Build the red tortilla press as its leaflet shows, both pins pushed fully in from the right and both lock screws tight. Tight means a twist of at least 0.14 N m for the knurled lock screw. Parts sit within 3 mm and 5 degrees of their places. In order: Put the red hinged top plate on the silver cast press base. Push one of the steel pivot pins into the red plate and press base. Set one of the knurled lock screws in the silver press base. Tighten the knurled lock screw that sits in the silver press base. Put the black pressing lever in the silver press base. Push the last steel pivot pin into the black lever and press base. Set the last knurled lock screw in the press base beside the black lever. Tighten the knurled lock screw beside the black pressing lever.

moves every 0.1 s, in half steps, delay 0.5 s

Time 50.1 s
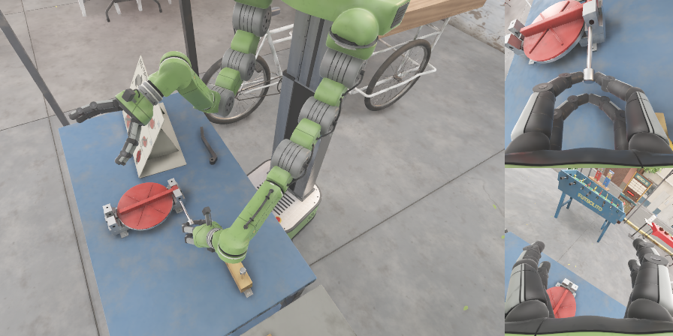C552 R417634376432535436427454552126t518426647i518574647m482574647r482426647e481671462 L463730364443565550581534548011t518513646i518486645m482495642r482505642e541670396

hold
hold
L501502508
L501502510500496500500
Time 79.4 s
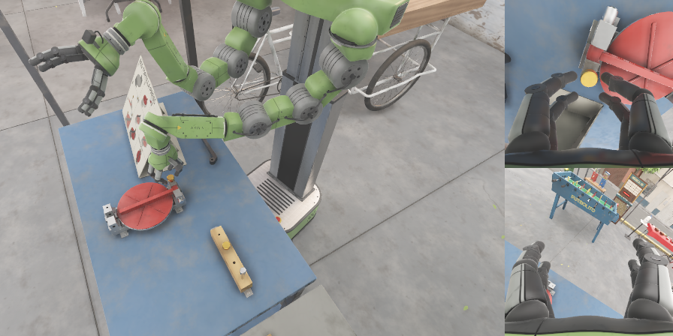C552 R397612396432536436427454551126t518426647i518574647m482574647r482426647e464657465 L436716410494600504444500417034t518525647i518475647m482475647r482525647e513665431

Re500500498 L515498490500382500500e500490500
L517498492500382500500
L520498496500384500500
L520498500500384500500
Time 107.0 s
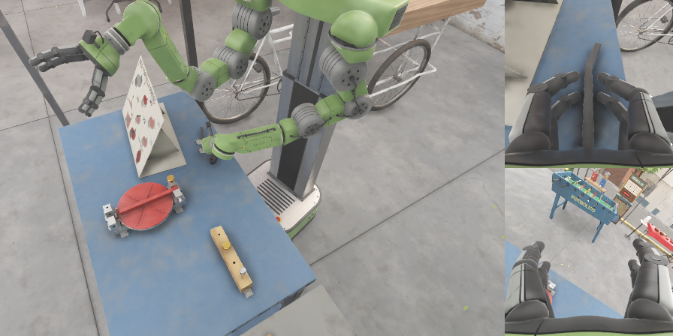C552 R398612396432536436427454551126t518426647i518574647m482574647r482426647e463657465 L465734468463564567587500548024t518519646i518479646m482480647r482521646e561679448

Li500504500r500495500
Li500501500m500503499r500498500
Lt500495498i500506497m500511496r500492497
Lt500489495i500514493m500519492r500484492
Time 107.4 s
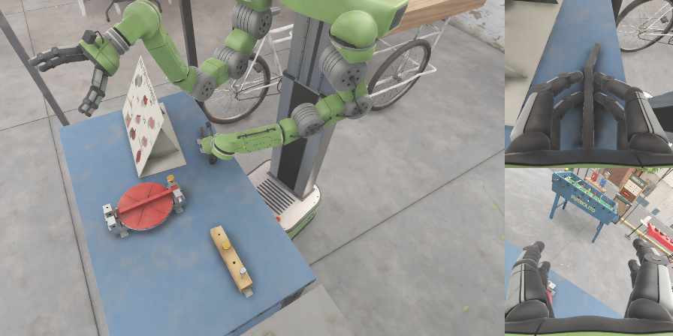C552 R398612396432536436427454551126t518426647i518574647m482574647r482426647e463657465 L464734468463564567587500548011t518512646i518484646m482486647r482516646e561679448

Lt500486493i500520490m500525488r500477489
Li500515493r500479490
Lt500491495i500513494m500522489
Lt500492496i500512495r500480491
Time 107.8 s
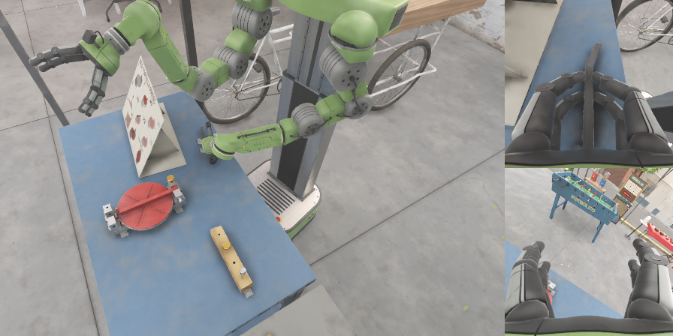C552 R398612396432536436427454551126t518426647i518574647m482574647r482426647e463657465 L465734468463564567587500548006t518510646i518488646m482486647r482514647e561679448

Li500511495m500521490r500481491
Lm500520490
L502496502t500493497i500510495m500520491r500482492e496488498
R506492501502504496500 L502490502m500519491e498488500
R514490500503506490500 L500478500e500496500
R532518496506510483500 L495460493i500509495r500483492e496504496
R543552493510514479500 L486446484t500494497i500508496m500518492r500484493
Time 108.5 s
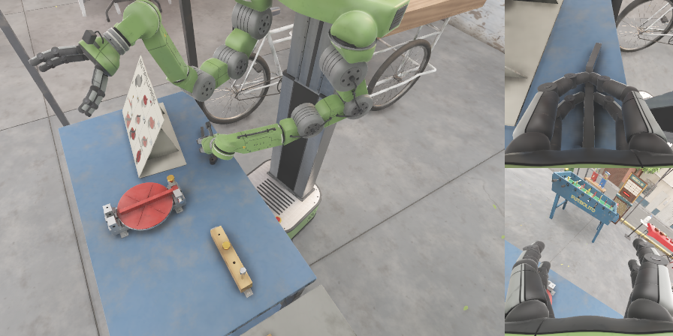C552 R398612396432536436427454551126t518426647i518574647m482574647r482426647e463657465 L465734468463564567587500548000t518505644i518494643m482488646r482513646e561679448

R545572491510514479500 L470446467m500517492
R543578493508514479500 L456452455r500484493
R540584495508512481500 L459468460
R538584496506510483500 L471480473
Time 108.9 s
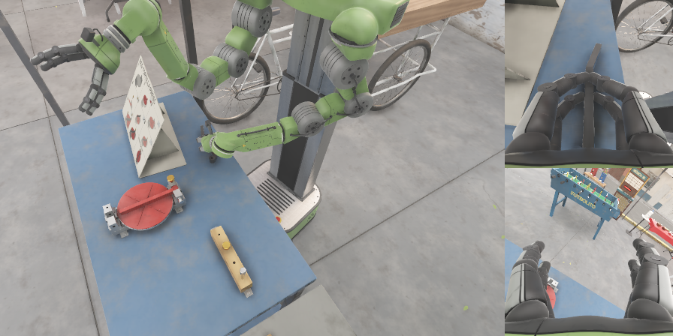C552 R399611396432540438427457553126t518426647i518574647m482574647r482426647e464654464 L464731468463564567587500548000t518505644i518494643m482488647r482513646e561677448

R540582495506510483500 L486488486
R542580497506512481500
R542580495506512483500
R538578496506510483500e515516504 Le498514500
